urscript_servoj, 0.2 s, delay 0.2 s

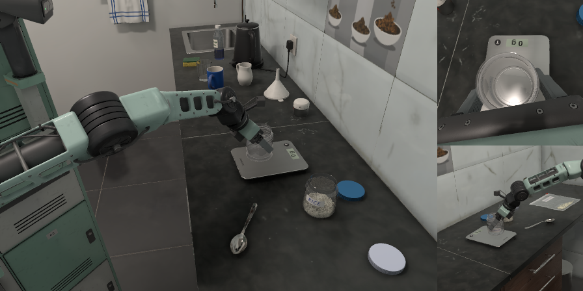R joints -61 72 37 46 -61 38 39, 476 669 89, 27 55 -79, 90 -44 0, 84. Torso joints 688. Camera 895 -84 659, -51 65 -56, 81 59 -4
servoj([-1.0624, 1.2542, 0.6424, 0.7996, -1.0642, 0.6580, 0.6735])
rq_move(61)
set_torso([0.688])

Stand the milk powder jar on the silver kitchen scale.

servoj([-1.0720, 1.2906, 0.6242, 0.7784, -1.0707, 0.6301, 0.6807])
rq_move(69)
